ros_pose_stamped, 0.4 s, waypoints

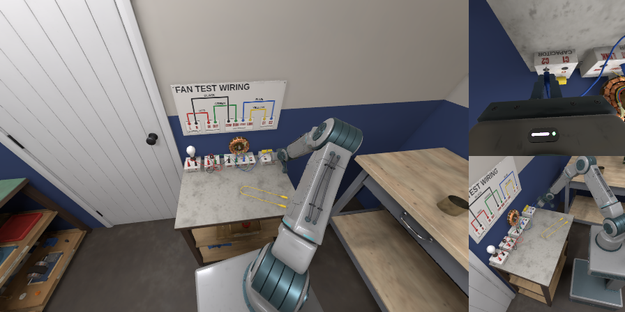R 646 -328 88, 66 -11 -74, 15 99 -2, 11. Base. Head -16 42. Camera 4 126 771, 72 -20 -67, -27 -96 0
pose: {position: {x: 0.6463, y: -0.3282, z: 0.0883}, orientation: {x: 0.066, y: 0.931, z: -0.034, w: 0.357}}
gripper: {position: 0.0109}
base: {forward: 0.0000, left: 0.0000, turn_left: 0.000}
head: {pan: -0.273, tilt: 0.733}

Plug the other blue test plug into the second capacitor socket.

pose: {position: {x: 0.6772, y: -0.3341, z: 0.0862}, orientation: {x: 0.069, y: 0.931, z: -0.030, w: 0.358}}
gripper: {position: 0.0000}
base: {forward: 0.0001, left: 0.0000, turn_left: 0.000}
head: {pan: -0.274, tilt: 0.730}
